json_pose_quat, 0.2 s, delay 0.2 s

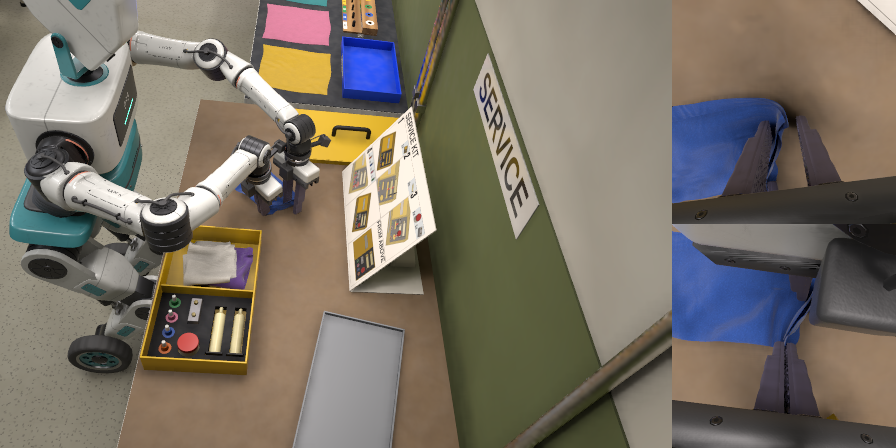R 484 -102 25, 10 17 -98, 68 -73 -6, 2. L 562 -73 15, 0 -7 -100, 67 -74 5, 31. Base. Camera 494 -1046 1131, 13 63 -77, 99 -4 13
{"right": {"position": [0.484, -0.102, 0.025], "rotation": [0.062, -0.928, -0.359, -0.078], "gripper": 0.002}, "left": {"position": [0.562, -0.073, 0.015], "rotation": [0.035, 0.933, 0.357, -0.015], "gripper": 0.031}, "base": [0.000, 0.000, 0.000]}

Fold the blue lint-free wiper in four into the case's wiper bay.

{"right": {"position": [0.484, -0.103, 0.025], "rotation": [0.063, -0.928, -0.359, -0.077], "gripper": 0.000}, "left": {"position": [0.565, -0.079, 0.014], "rotation": [0.035, 0.933, 0.357, -0.014], "gripper": 0.030}}
